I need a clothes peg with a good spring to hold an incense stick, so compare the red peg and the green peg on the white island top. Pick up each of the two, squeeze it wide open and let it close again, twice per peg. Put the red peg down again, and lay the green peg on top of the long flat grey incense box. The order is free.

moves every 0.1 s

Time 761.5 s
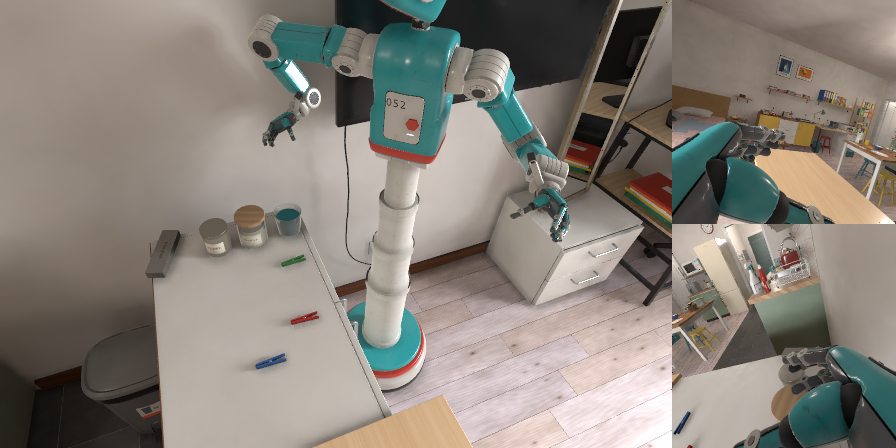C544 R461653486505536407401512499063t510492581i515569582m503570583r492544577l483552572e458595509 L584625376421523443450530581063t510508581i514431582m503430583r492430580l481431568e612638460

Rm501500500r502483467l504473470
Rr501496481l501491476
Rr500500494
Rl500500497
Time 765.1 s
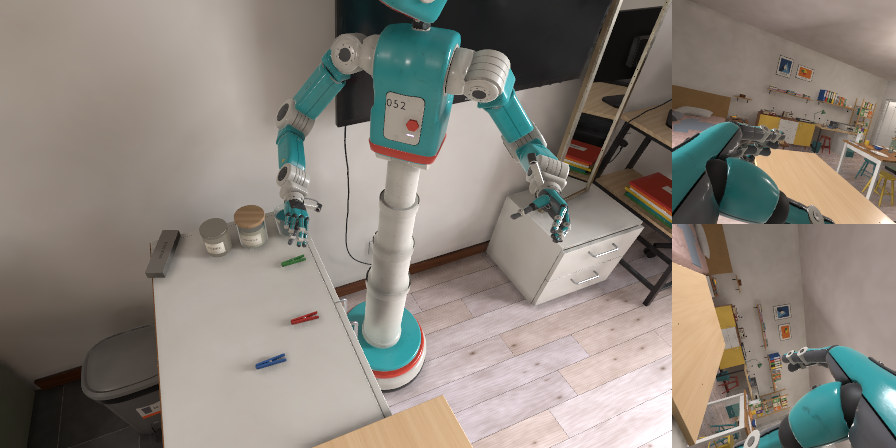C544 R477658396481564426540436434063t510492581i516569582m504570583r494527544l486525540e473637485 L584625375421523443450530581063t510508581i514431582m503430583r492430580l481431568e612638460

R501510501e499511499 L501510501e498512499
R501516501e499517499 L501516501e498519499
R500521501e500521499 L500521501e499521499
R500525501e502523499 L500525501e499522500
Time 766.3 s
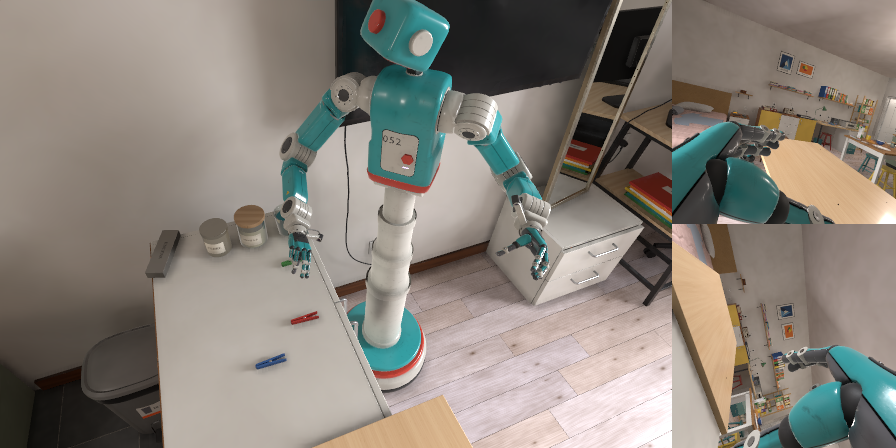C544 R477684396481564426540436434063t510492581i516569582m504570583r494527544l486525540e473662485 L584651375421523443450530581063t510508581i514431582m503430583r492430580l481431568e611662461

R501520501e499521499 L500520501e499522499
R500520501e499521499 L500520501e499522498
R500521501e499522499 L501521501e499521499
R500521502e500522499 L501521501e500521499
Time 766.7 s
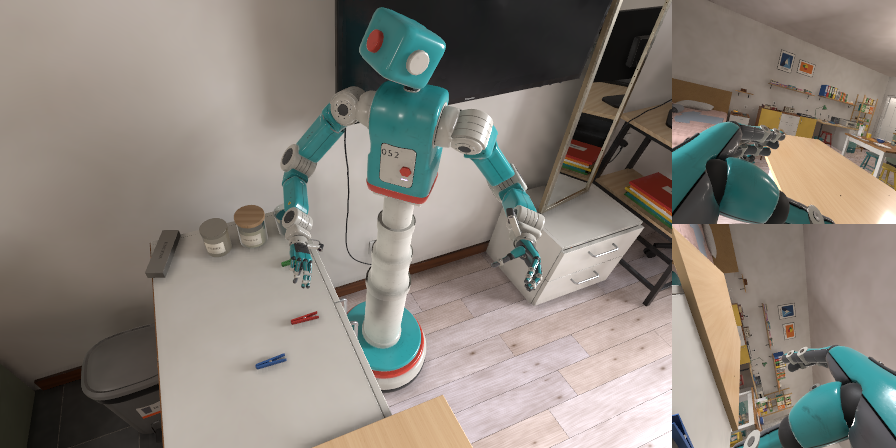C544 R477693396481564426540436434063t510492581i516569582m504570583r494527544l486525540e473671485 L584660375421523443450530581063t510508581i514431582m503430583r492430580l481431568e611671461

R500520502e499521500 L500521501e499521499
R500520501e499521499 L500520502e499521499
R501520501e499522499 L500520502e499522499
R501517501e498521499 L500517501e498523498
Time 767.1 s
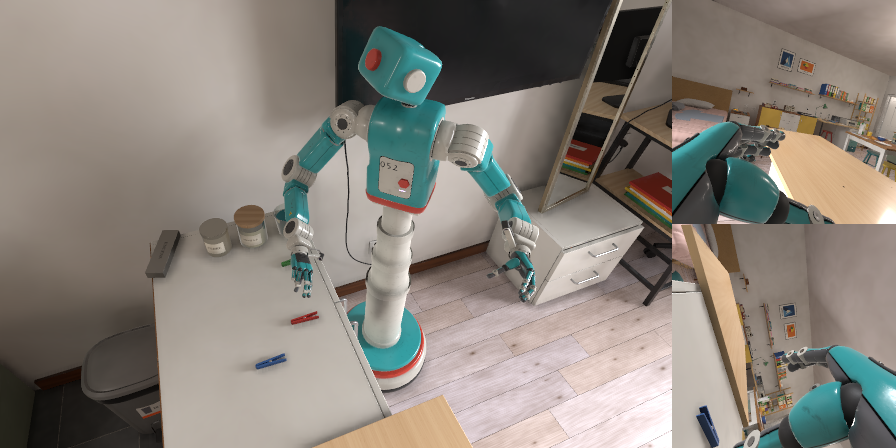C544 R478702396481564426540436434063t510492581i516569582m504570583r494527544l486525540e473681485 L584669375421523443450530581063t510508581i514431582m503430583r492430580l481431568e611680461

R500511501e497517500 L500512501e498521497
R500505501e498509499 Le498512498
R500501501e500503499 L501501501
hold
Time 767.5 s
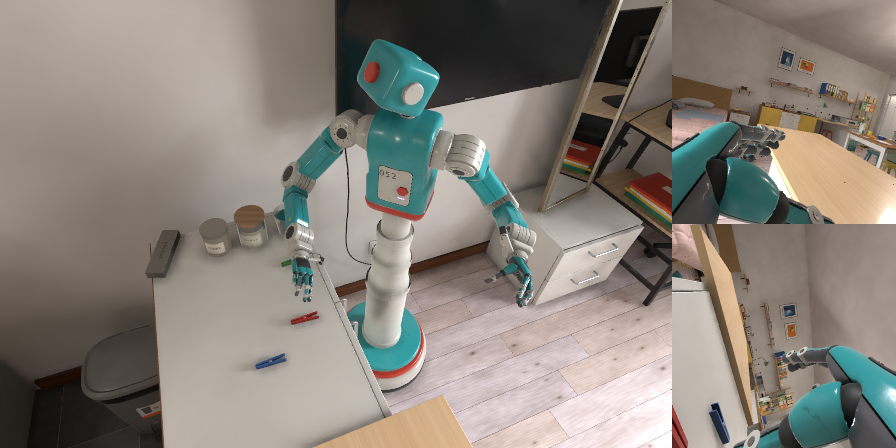C544 R478705396481564426540436434063t510492581i516569582m504570583r494527544l486525540e472685485 L584672375421523442450530581063t510508581i514431582m503430583r492430580l481431568e610686460

hold
hold
R502503500506500499500t500509501i500493501m500493500
R503506500511501499500t500514501i500486501m500488500
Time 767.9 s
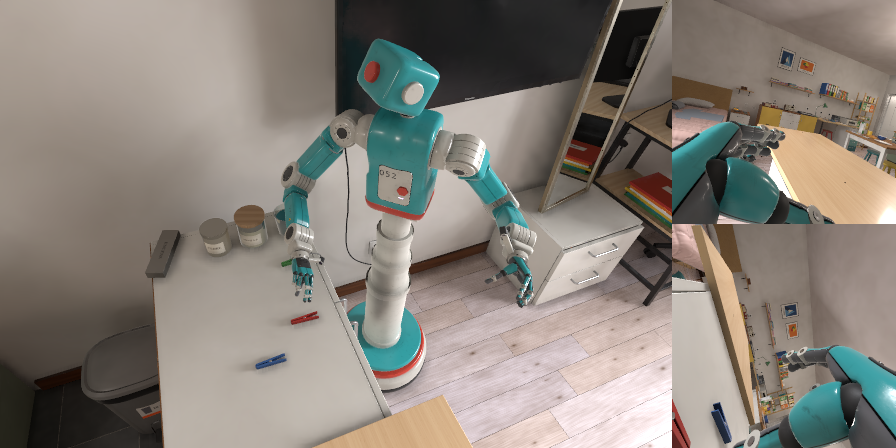C544 R478706396481567428540438432063t510494582i516568582m504569583r494527544l486525540e471685485 L584672375421523443450530581063t510508581i514431582m503430583r492430580l481431568e610686460

R504506499513501499500t500513500i500487500m500488500
R504506499513501499500t500510500i500490500m500488500
R504507500513501499500t500510500i500490500m500488500
R504507500513502499500t501514498i499494499m500493499l500501499
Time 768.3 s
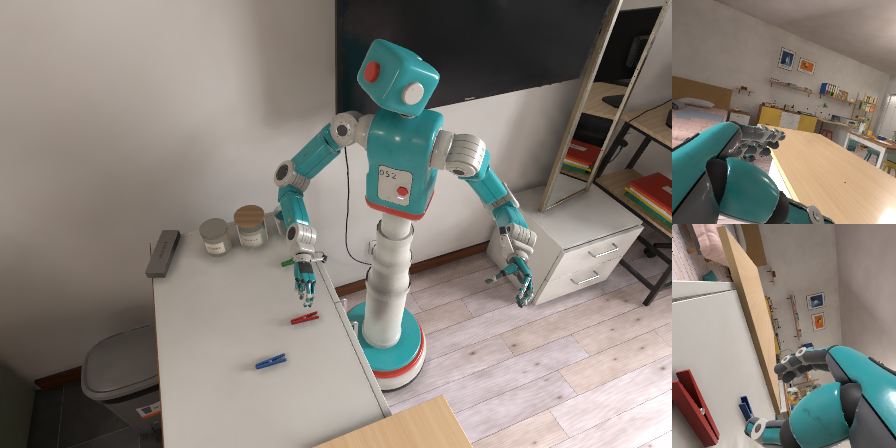C544 R479709395481579442538452421034t510509582i516553583m504553583r494527544l486525540e467681481 L584672375421523443450530581063t510508581i514431582m503430583r492430580l481431568e610686460

R504507500514502499500t500505500i500496500m500496500
R504507499514501499500t501513497i499493498m500494498
R503506499513501499500t503526489i499485496m499486495r500500498l500500498
R504506499513501498500t500508498i500496499m500496499r500500499l500499500
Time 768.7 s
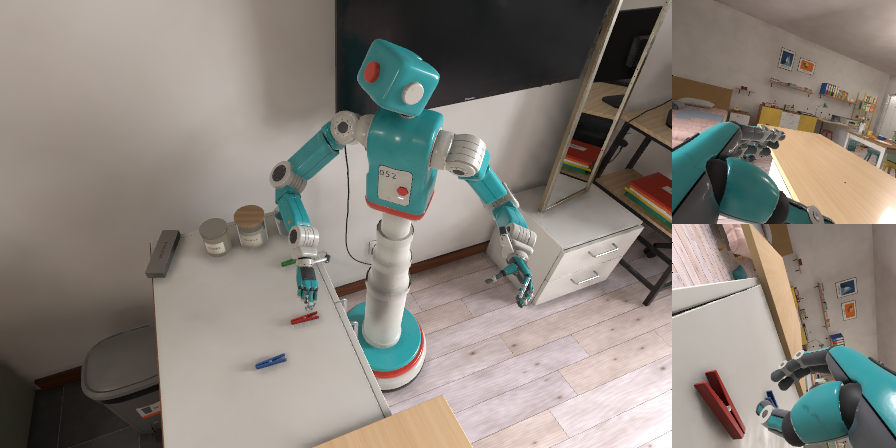C544 R481712395481590460535468412009t511525580i515543581m504544581r494527543l486526539e465677475 L584672375421523443450530581063t510508581i514431582m503430583r492430580l481431568e610686460

R504506499513501498500t499489503i501505502m500504502r500500501l500500501
R504507499513501499500t498481506r500500501l500500501
R504507499513501499500i500505501
R504507499513501499500
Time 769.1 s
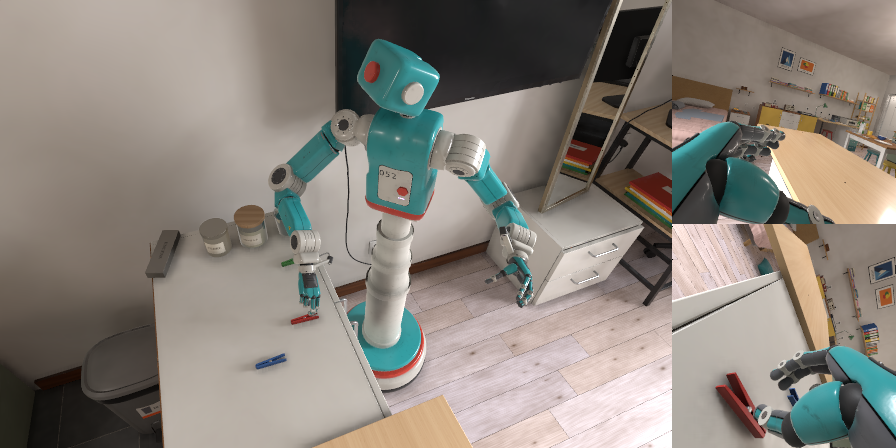C544 R482716395482596478533485407022t510516582i516547583m504547583r494527543l486526539e466675469 L584672375421523443450530581063t510508581i514431582m503430583r492430580l481431568e610686460

R503507499513501499500
R503508499512501499500
R502512500508501499500
R502516501
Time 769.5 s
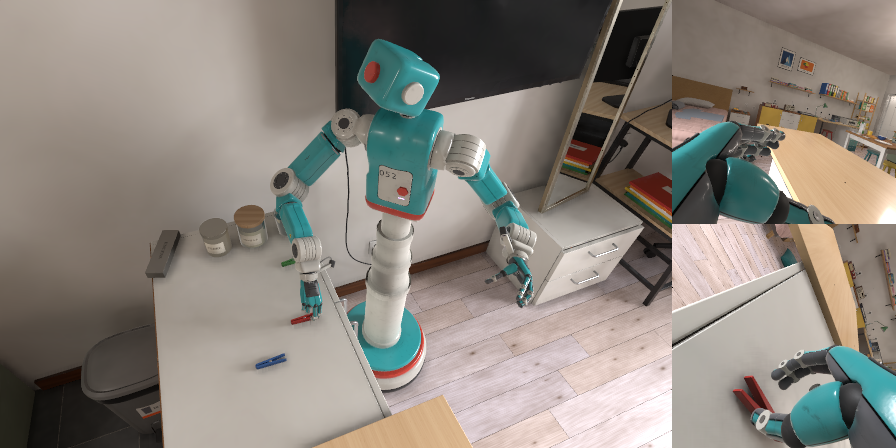C544 R484720394484598495532500405024t510514582i515547583m504548583r494527543l486526539e468675463 L584672375421523443450530581063t510508581i514431582m503430583r492430580l481431568e610686460

R501516501
R500513501
R500507501
hold
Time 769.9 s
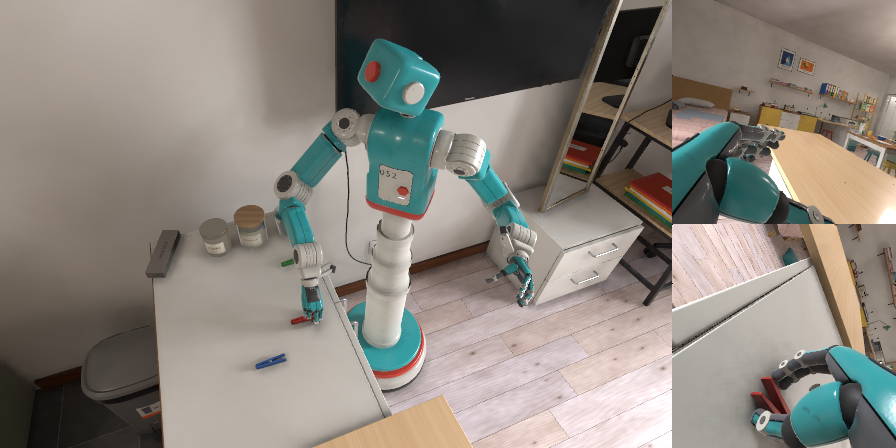C544 R484724394484599494532500405024t509514582i515547582m504548583r494527543l486526539e470676462 L585672376421522442450530581063t510508581i514431582m503430583r492430580l481431568e610686460

Ri501501501
hold
Rt501506500i501498501m500495500
R499503503i501497501
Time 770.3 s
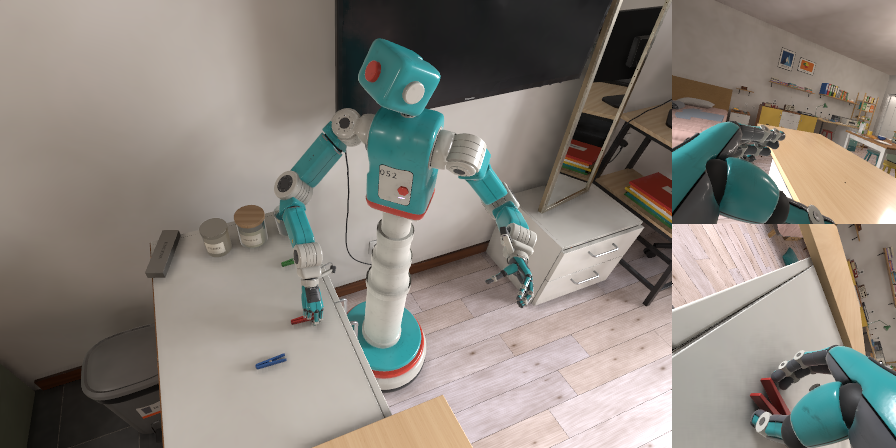C544 R484724394484599494532500405024t509513582i515546582m504547583r494527543l486526539e470676462 L585672375421523443450530581063t510508581i514431582m503430583r492430580l481431568e610686460

R499502503m500495500
Rt500506500i501496500m500495500
R499502503t500505500i500495500m500495500
Ri500494500m500496500
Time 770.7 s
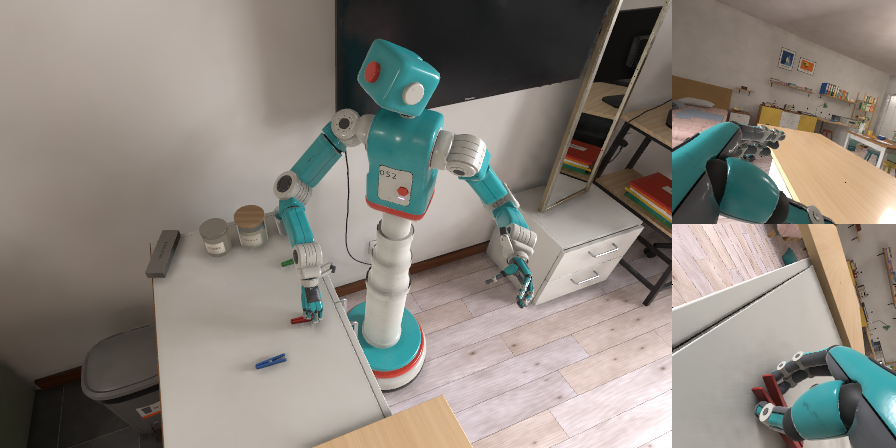C544 R484724394484599494532500405014t510519583i516545583m504542583r494527543l486526539e470676462 L585672375421523443450530581063t510508581i514431582m503430583r492430580l481431568e610686460

Rt500500499m500500499
Ri500492499
R499501503i500491499
R499494503499500500500i500490499
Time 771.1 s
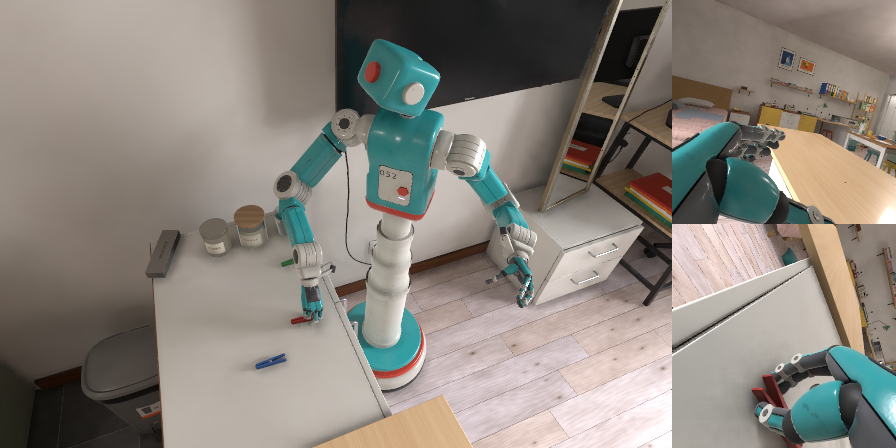C544 R484723394484599494532500405014t510518582i516542584m504542583r494527543l486526539e470676463 L585672375421523443450530581063t510508581i514431582m503430583r492430580l481431568e610686460

R499486503497500501500t500503500i500496499m500499500
R500484503491499501500t501511497i499497498m500496499r500500499l501500499
R501489503485499501500t502511497r500500498l501500498
R501492503482499501500i499496499
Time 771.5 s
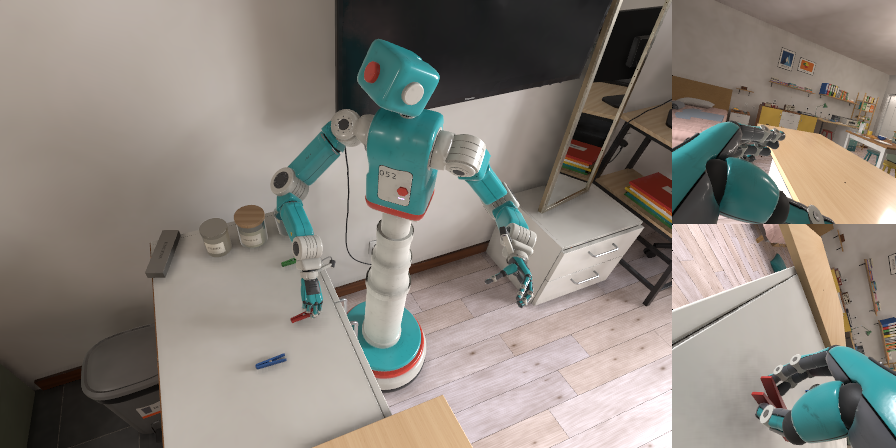C544 R484718394483597482533488406012t509519582i516541583m504541583r494527543l486526538e467677467 L584672375421523443450530581063t510508581i514431582m503430583r492430580l481431568e610686460

R500493503481498501500t502508498i499494498r500500498
R500493503481498501500r500500498l500500498
R500493503482499501500
R500493503482499501500
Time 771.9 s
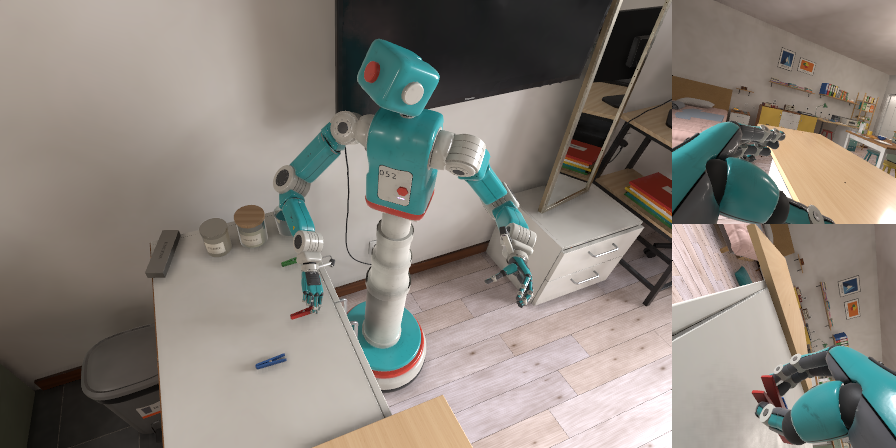C544 R484715394482588456535464413012t510519582i516541583m504541583r494526540l486526536e468681475 L584672375421523443450530581063t510508581i514431582m503430583r492430580l481431568e610686460

R500493503481499502500
R501493502481498502500
R501494502483498501500
R500497502490499500500
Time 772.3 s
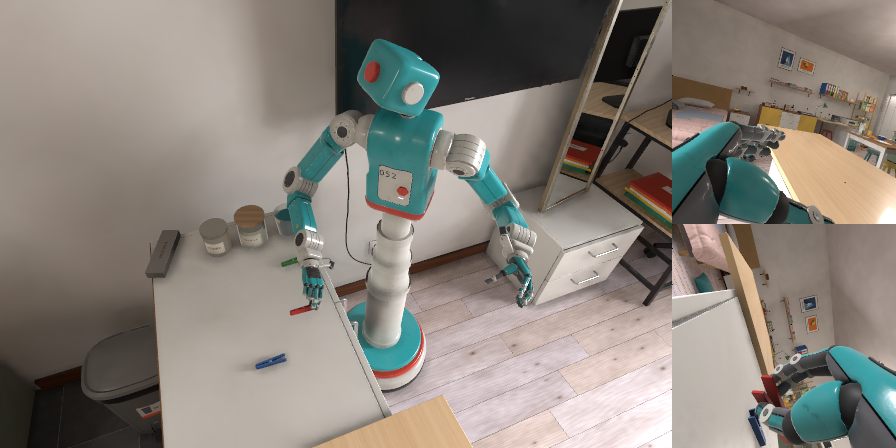C544 R484712394482573434538443427012t510519582i516541583m504541583r494526540l486526536e474687482 L584672375421523443450530581063t510508581i514431582m503430583r492430580l481431568e610686460

R499499502496500500500
hold
hold
Rt502513496i498493498m500495498r500501499l500501500
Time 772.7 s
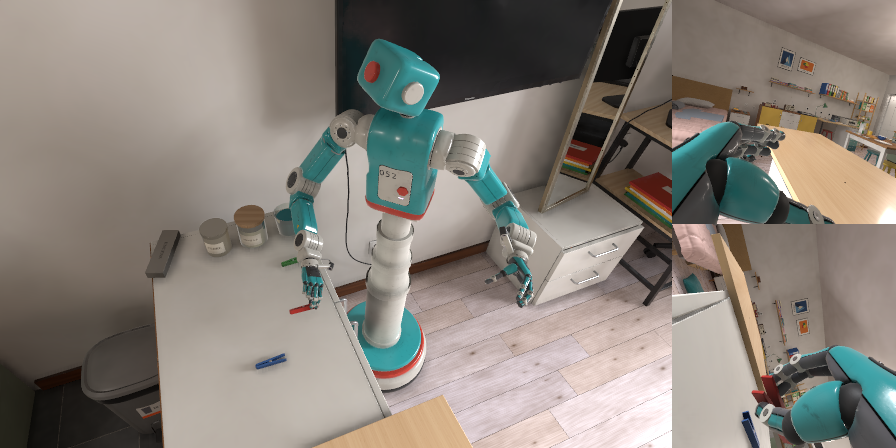C544 R484712394482571432538441429012t510519582i516541583m504541583r494526540l486526536e475688482 L584672375421523443450530581063t510508581i514431582m503430583r492430580l481431568e610686460

Rt504525489i497487495m499489494
Rt506536477i496480491m499483490l500501499
Rt507537473i496477488m499481488r500501499
Rt503527483i497482491m500486492r500500498
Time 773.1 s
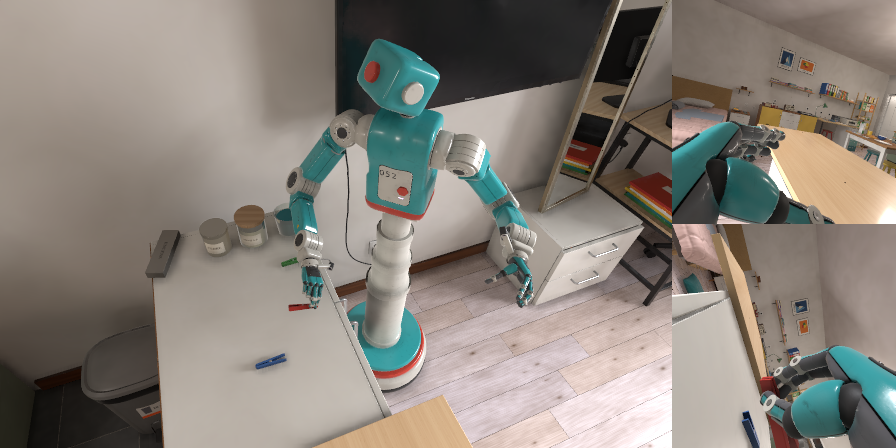C544 R484712394482571432538441429002t513527580i515539583m503538581r494527539l486527535e475688482 L584672375421523443450530581063t510508581i514431582m503430583r492430580l481431568e610686460

Rt500521488i497483492m500488494l500500499
Rt498521488m500490494r499501499
hold
Rt497519489i497486493m500492495
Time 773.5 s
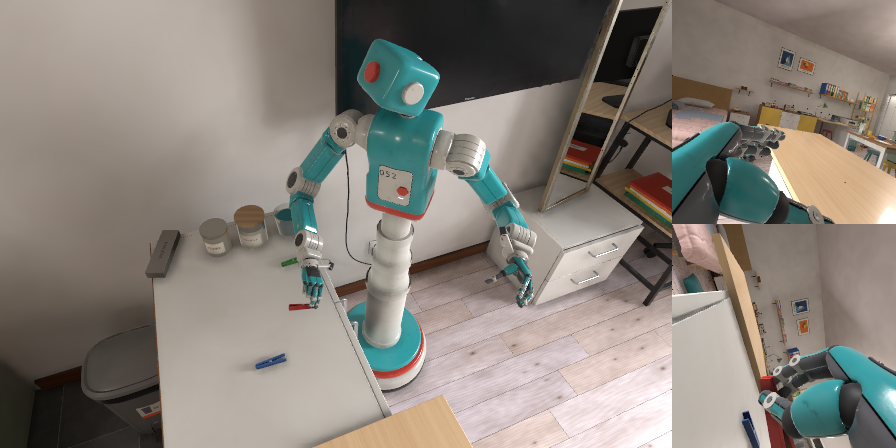C544 R484712394482571432538441429002t513526581i516539583m502537581r493528537l486527534e475688482 L584672375421523443450530581063t510508581i514431582m503430583r492430580l481431568e610686460

Rt496514493i498489495m501494497r500500499
Rt496510496i498491497m502496498
Rt497509497i498494498m502496498
Rt499509497i498496499m501496498
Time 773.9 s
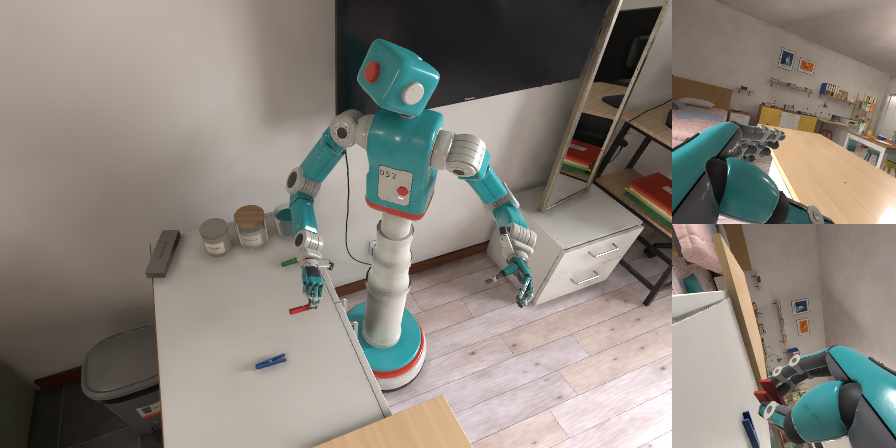C544 R484712394482571432538441429009t508520582i516538583m504540582r493528537l486527534e475688482 L584672375421523443450530581063t510508581i514431582m503430583r492430580l481431568e610686460

Rt502510497i499497499m500496498
Rt503510498i500497499m500496499r500500501
Rt504509498
Rm499496499l500500501
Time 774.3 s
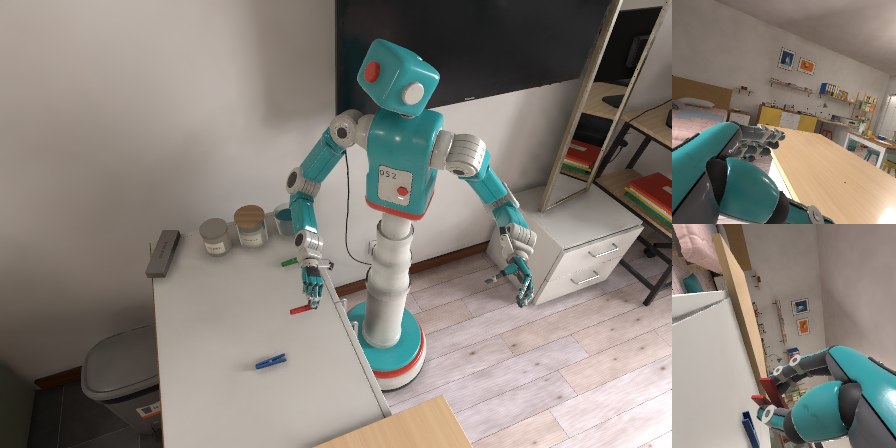C544 R484712394482571432538441429012t508519582i516540583m505541583r493528537l486527534e475688482 L584672375421523443450530581063t510508581i514431582m503430583r492430580l481431568e610686460

Rt503512496i499495498m499495497r500500502
Rt503521491i498490496m499491495
Rt505530484i497485493m499486492r500500501
Rt505530483i497483492r500500499
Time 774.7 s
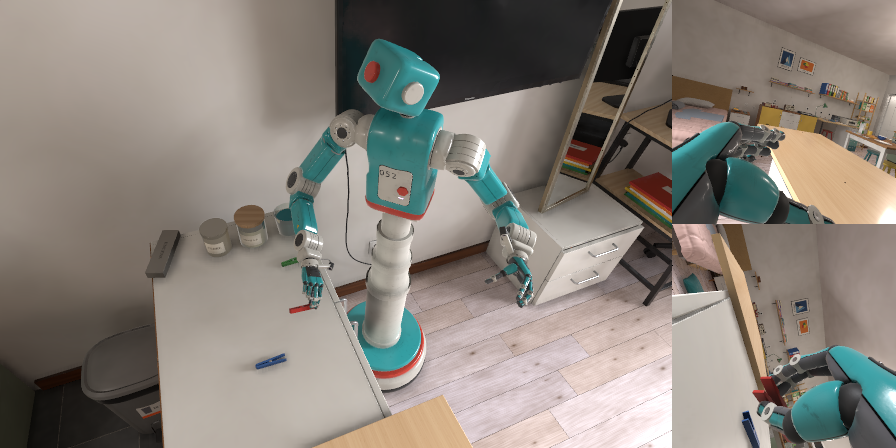C544 R484712394482571432538441429008t510522581i516539583m504540582r493528539l485527535e475688482 L584672375421523443450530581063t510508581i514431582m503430583r492430580l481431568e610686460

Rt504527485m499486493l500500499
Rt503523487i497485493m500486492
Rm500487493r500500499
hold
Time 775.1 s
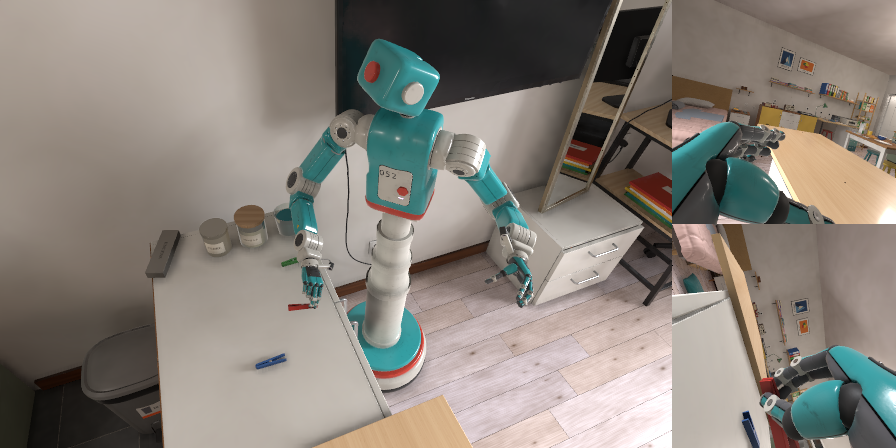C544 R484712394482571432538441429002t512525581i515538583m503537581r493528538l485527534e475688482 L584672375421523443450530581063t510508581i514431582m503430583r492430580l481431568e610686460

hold
Rt500520489i498487494m501491495
R500500501501500500500t498515493i498490496m501494497r500501499
R501501500507501499500t497511495i498492497m500496498
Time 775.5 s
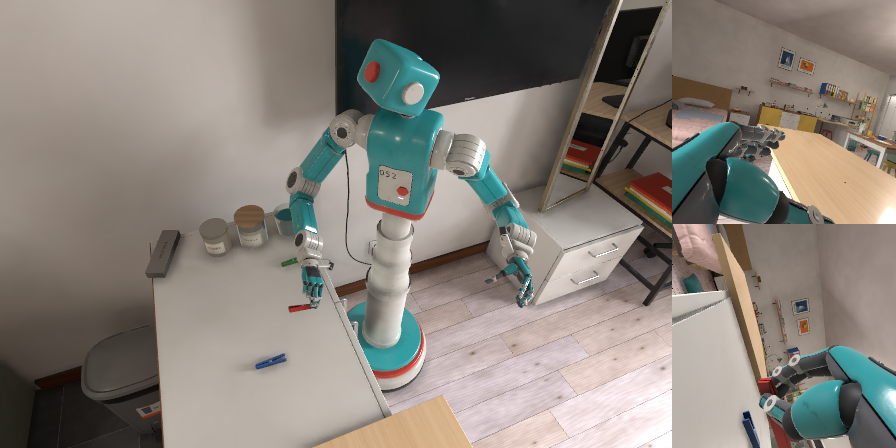C544 R484712394482571432538441428003t511524581i516537583m506538582r493528537l485527534e475687482 L584672375421523443450530581063t510508581i514431582m503430583r492430580l481431568e610686460

R501502499514501499500t498509497i498495498m498497498
R500503499517501499500t500509497i500496498m499496498
R500503500518501499500t503509498i500497499
R500503500518502499500t503509497m500495498r500499501
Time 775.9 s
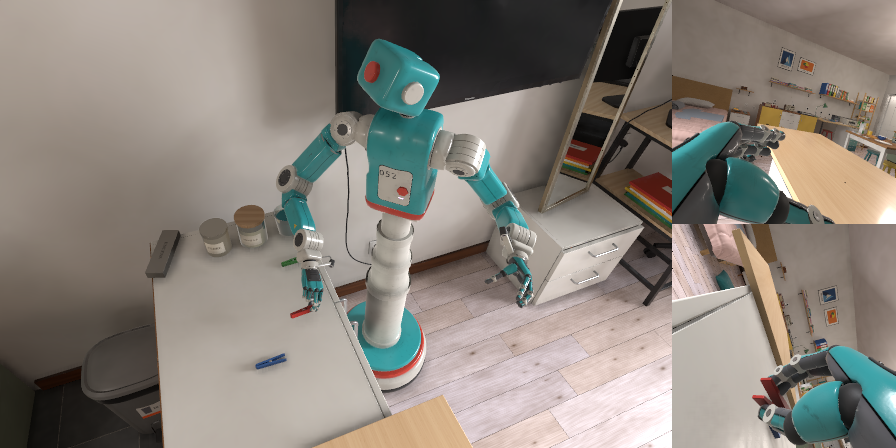C544 R484714394482585450536459416011t508519582i516540583m504541582r493529537l485527534e469681477 L584672375421523443450530581063t510508581i514431582m503430583r492430580l481431568e610686460

R500503500518502499500t503509498i499496499m500496499
R500504500518501499500t502508498l501500501
R500504500518501499500r500500501
R500503499518501499500i499496499r500500501
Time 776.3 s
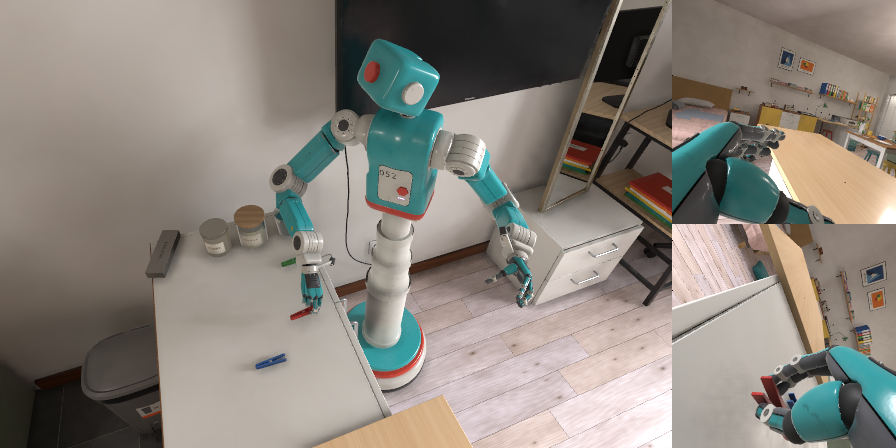C544 R484716394483595475533482407012t509519582i516540583m505541583r493528538l486527535e466676469 L584672375421523443450530581063t510508581i514431582m503430583r492430580l481431568e610686460

R500504499517501499500t501507498r500500501l500500501
R501510500513501499500r500499501
R501516501507501499500m499497499
R500516501503501500500
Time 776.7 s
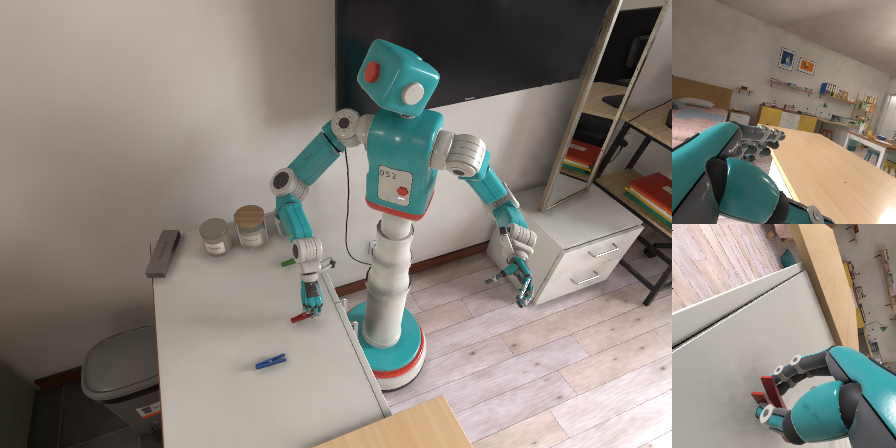C544 R484720394484599494532499405012t510519582i516541583m505541583r494527539l486527535e468675463 L584672375421523443450530581063t510508581i514431582m503430583r492430580l481431568e610686460

R500513501
R500508501
hold
hold
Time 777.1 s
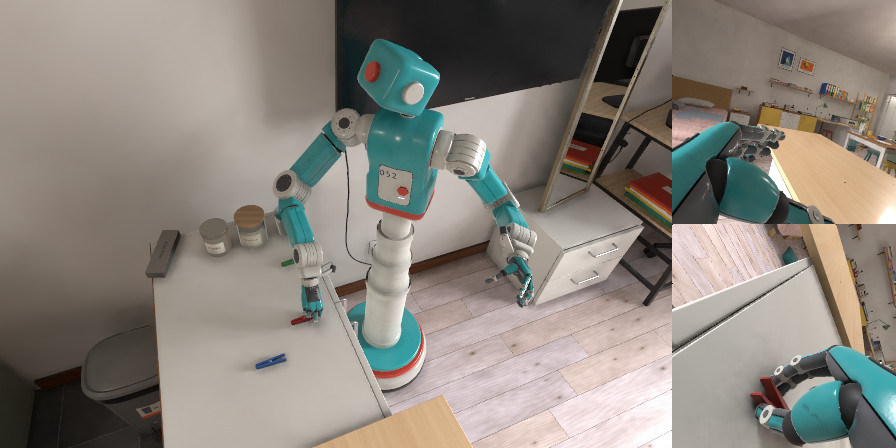C544 R484723394484598494531500405012t509518582i515540583m504540583r494527539l486527535e469676462 L585672375421523442450530581063t510508581i514431582m503430583r492430580l481431568e610686460

Rt502509498m500497498
Rt502507499i500497500m500497499
Rt500502500i500499500m500499500
R499502502501500499500t500499500i500501500m500502501
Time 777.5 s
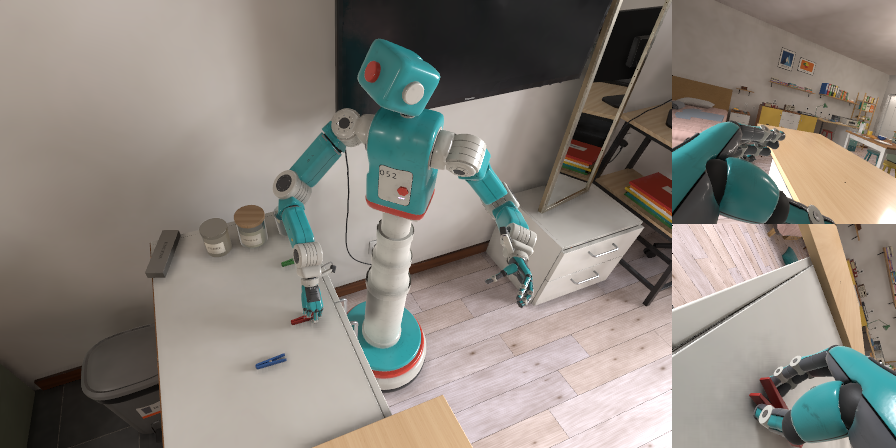C544 R484723394484598494531500405013t510517583i515539583m504540582r494527539l486527535e469676462 L585672375421523443450530581063t510508581i514431582m503430583r492430580l481431568e610686460

Rt500497500i500504500m500504501
R500501503500500501500t500496499i500506500m500506500
R500491506t500495500i500510500m500506500r500500501l500499501
R499480511498499501500t500498500i500511500r500499502l500499502
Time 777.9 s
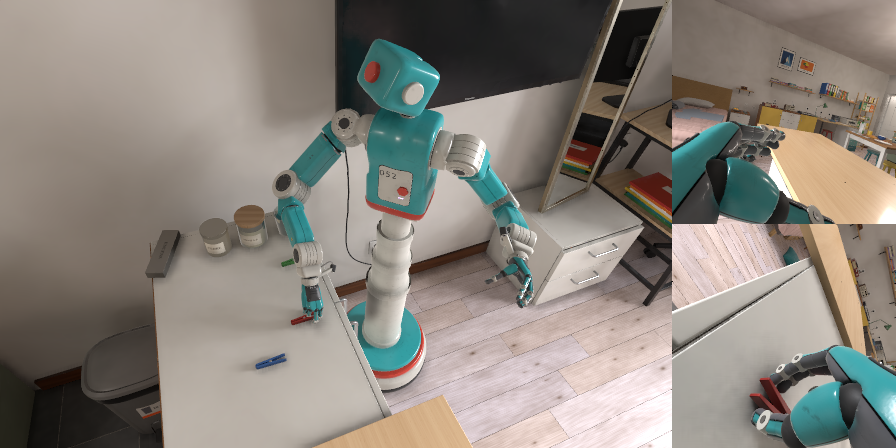C544 R484722395484599495531500405022t509513582i515545583m504545583r494527539l486527536e468675463 L584672375421523443450530581063t510508581i514431582m503430583r492430580l481431568e610686460

R499478525494498503500t500501500i501505500l500499503
R499484540489498506500i501500500r500499502
R499489548487497508500
R499491550487496507500i500498500r500500501
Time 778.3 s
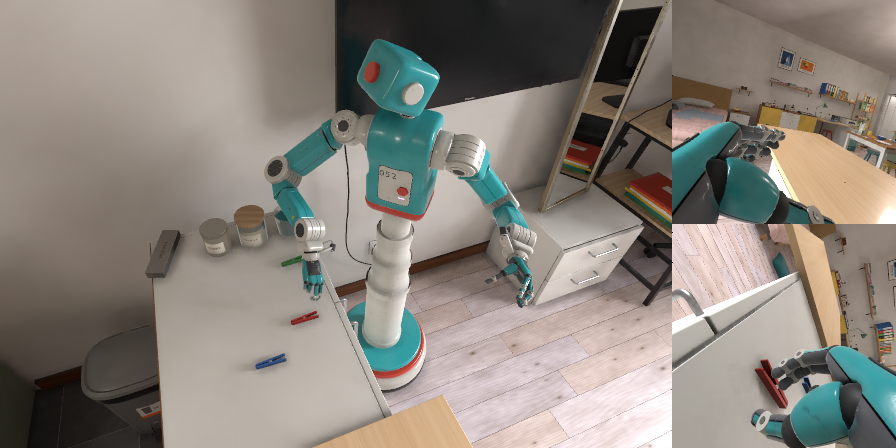C544 R483715409476595481535490407024t509514582i516549583m504547583r494526542l486526538e462673479 L584672375421523443450530581063t510508581i514431582m503430583r492430580l481431568e611685460

R499492551487497507500r500501502l501500501 L500500501
R498493551487497507500
R498493550486497508500
R498494550487497508500e497467535
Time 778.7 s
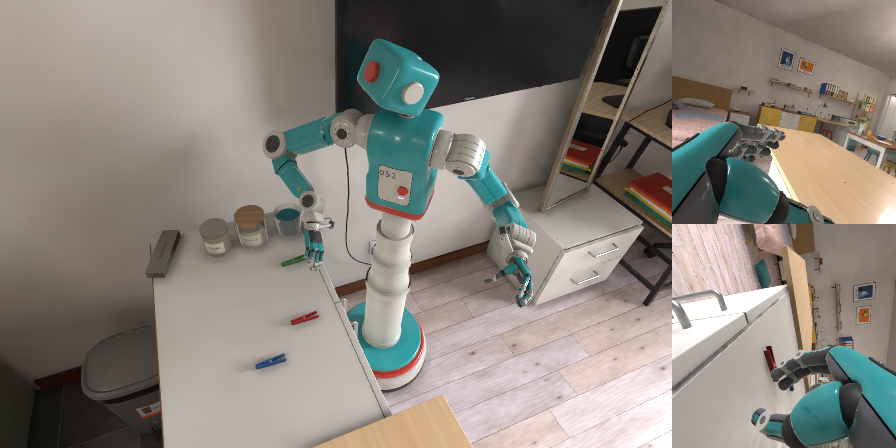C544 R482712429468587462541476412024t509514582i516548583m504547583r494527544l486526539e459665501 L584672375421523443450530581063t510508581i514431582m503430583r492430580l481431568e610686460

R499494548488496508500
R501494543489496506500
R502496526493497503500
R501498509497499501500
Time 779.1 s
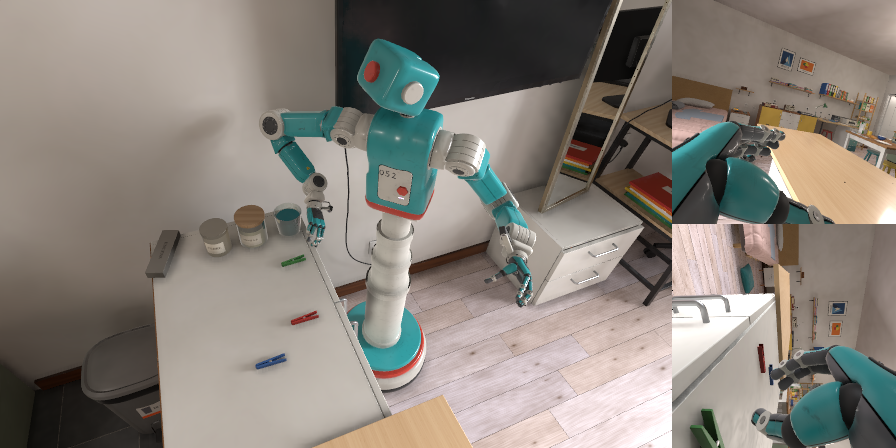C544 R482709446464577448547468418024t509514582i516548583m504547583r494527544l486526539e458652507 L584672376421523443450530581063t510508581i514431582m503430583r492430580l481431568e610686460

hold
hold
hold
hold
R497503499506500497500
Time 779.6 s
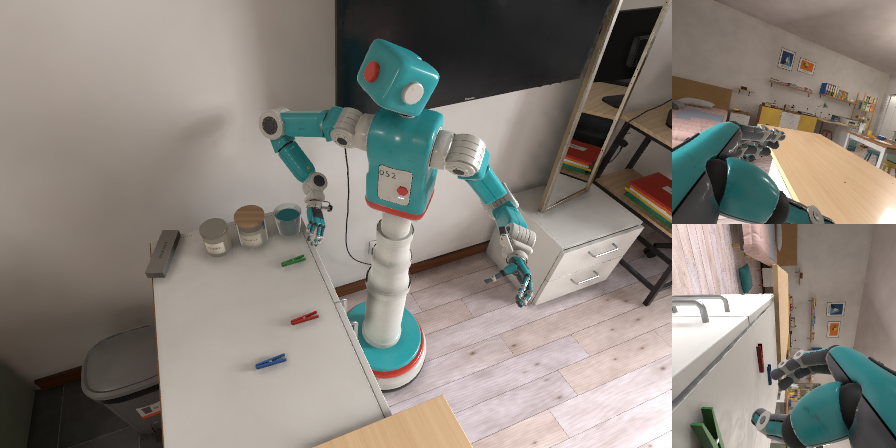C544 R481709446464578449547468418024t509514582i516548583m504547583r494527544l486526539e458652507 L584672375421523443450530581063t510508581i514431582m503430583r492430580l481431568e610686460

R493507498513501494500
R491508497516501492500
R490507497516501492500
R490507497516501492500
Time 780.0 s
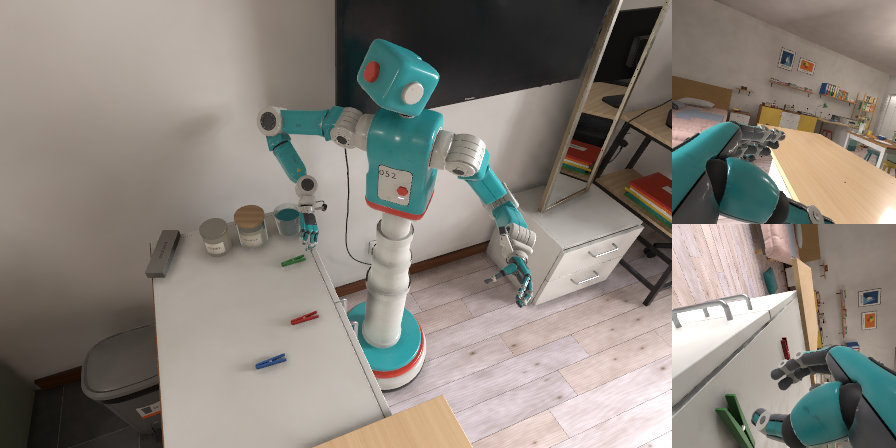C544 R477713445472591469543483412024t509514582i516548583m504547583r494527544l486526539e457650505 L584672375421523443450530581063t510508581i514431582m503430583r492430580l481431568e610686460

R491508497515502493500
R492508496515502492500
R493509497515501492500
R495513498511500494500
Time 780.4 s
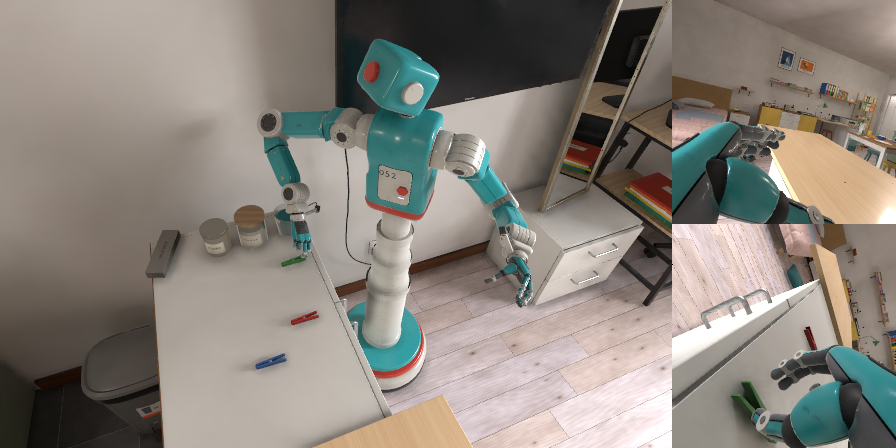C544 R474717443482598489540497409024t509514582i516548583m504547583r494527544l486526539e457652504 L584672375421523443450530581063t510508581i514431582m503430583r492430580l481431568e610686460

R497517499506500496500
R499517500503501498500
R500514501
R501508502
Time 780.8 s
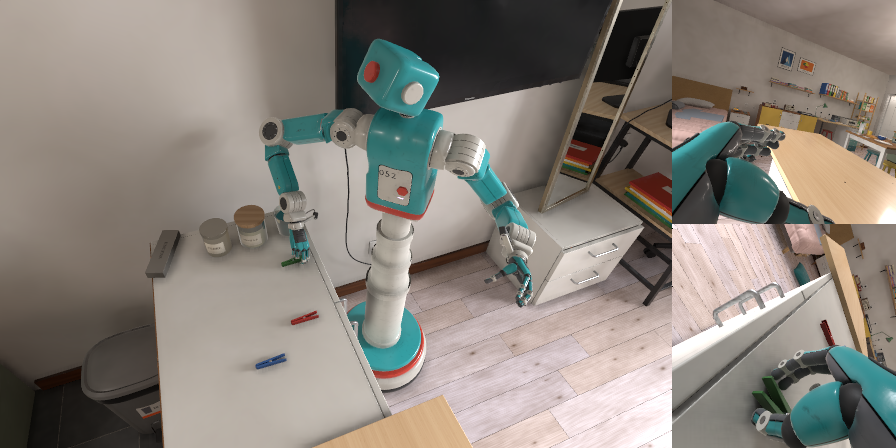C544 R473724443485599493540499408023t509514582i515547583m504547583r494527544l486526539e457658503 L584672376421523443450530581063t510508581i514431582m503430583r492430580l481431568e610686460

hold
hold
hold
R500501502t500505500i501496500m500495500
hold
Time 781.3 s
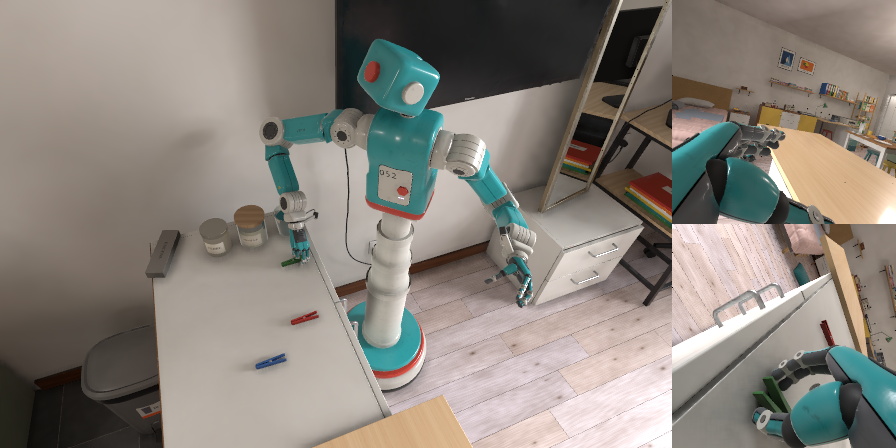C544 R473724443485599493540499408020t510516582i515547583m504545583r494527544l486526539e457658503 L584672375421523443450530581063t510508581i514431582m503430583r492430580l481431568e610686460

R500501501t500505500m500495500
Rt500505500i500495500m500494500
Rt500505500i500494500m500494500
Rt501500500m500499500
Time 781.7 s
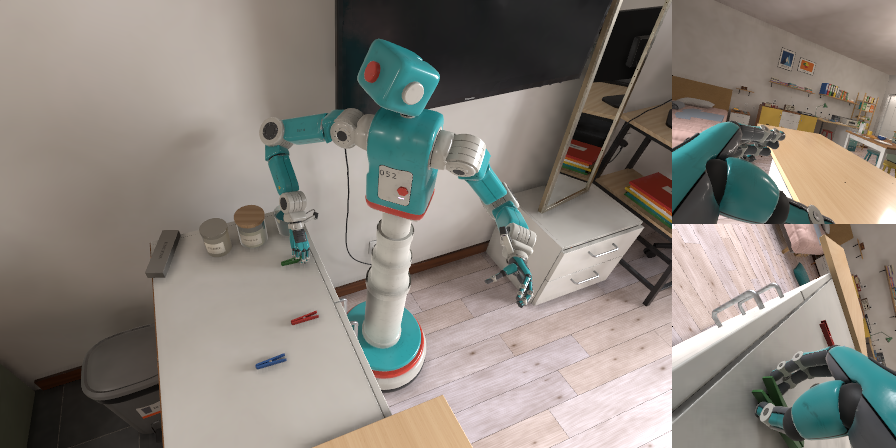C544 R473723443485599493540499408014t510519583i516546583m504541584r494527544l486526539e457658503 L584672375421523443450530581063t510508581i514431582m503430583r492430580l481431568e610686460

R500501503i500493500m500500499
R500500503t500500499i500492499
R499491502i500492499
R496481501500500501500t500503499i499495499m500498499
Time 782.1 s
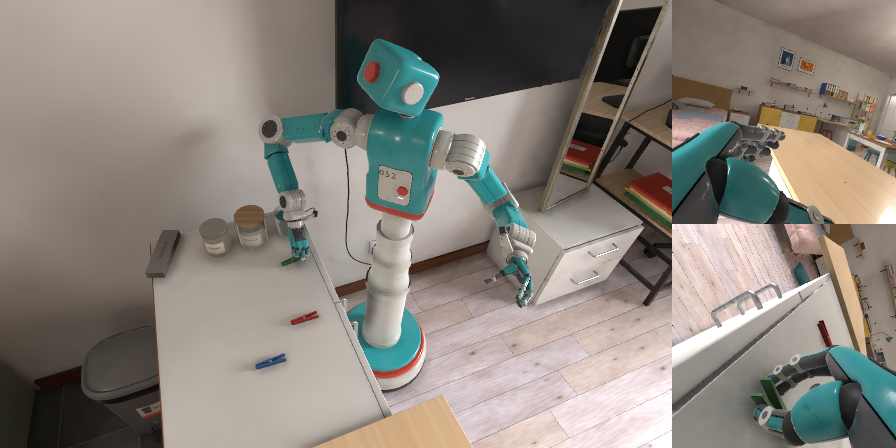C544 R473721443485599493540500408014t509517582i517540583m504542583r494527544l486526539e457657503 L584672375421523443450530581063t510508581i514431582m503430583r492430580l481431568e610686460

R491477500495502505500t501511498m500496499r500500499l500500499
R486477499491505508500t502512497i499497498m500496498r500500498l500500498
R484479499488506509500m500497499
R481480498487506509500t502509497i499495498m500496498r500500498
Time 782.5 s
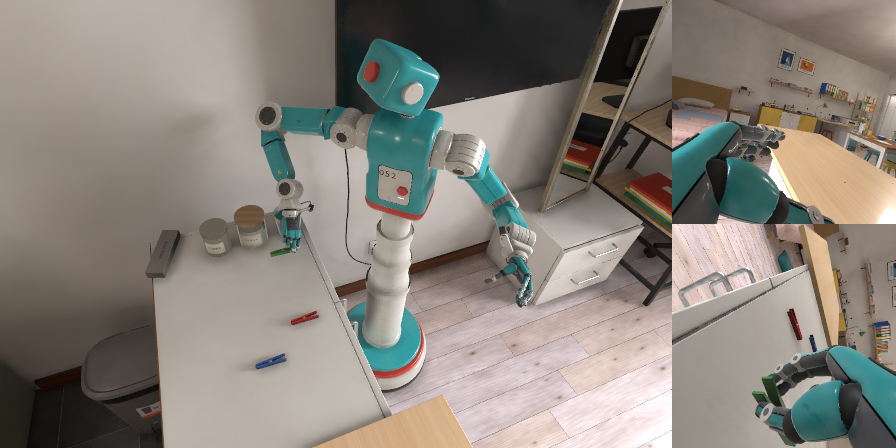C544 R466712442473594482534491406012t510519582i516541583m504541583r494527542l486526538e456647504 L584672376421523443450530581063t510508581i514431582m503430583r492430580l481431568e610686460

R480480497487505509500t501508498r500500498l500500498
R480480497487506509500t501508498i499494499
R480480497487506510500
R480480498487506510500
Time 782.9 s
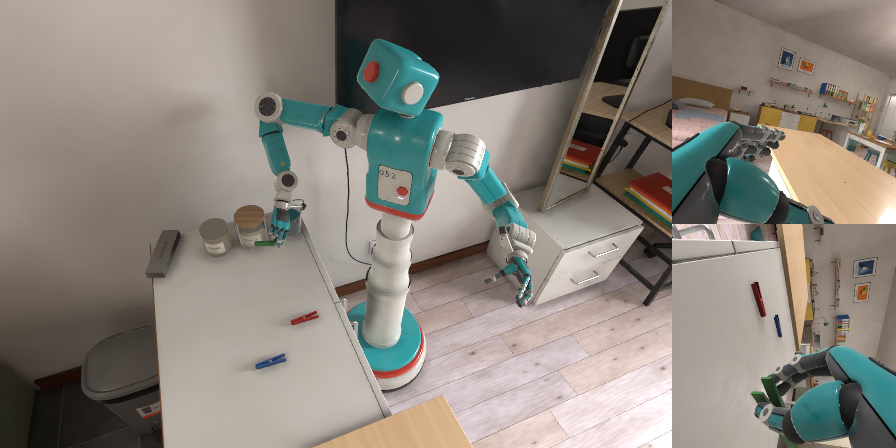C544 R457703440458585468528478407012t510519582i516541583m504541582r494527540l486526536e456640505 L584672375421523443450530581063t510508581i514431582m503430583r492430580l481431568e610686460

R480481498487506510500
R479481497487506509500
R479481497487506509500
R481482497488506509500
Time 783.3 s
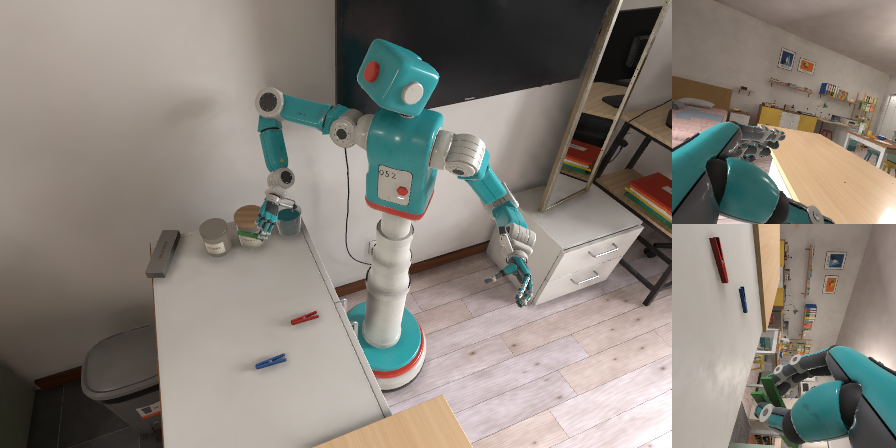C544 R447695438445571457524464410012t510519582i516541584m504541582r494527540l486526536e457638506 L584672375421523443450530581063t510508581i514431582m503430583r492430580l481431568e610686460

R489488499493503506500
R496495500497501503500
R500499501
hold
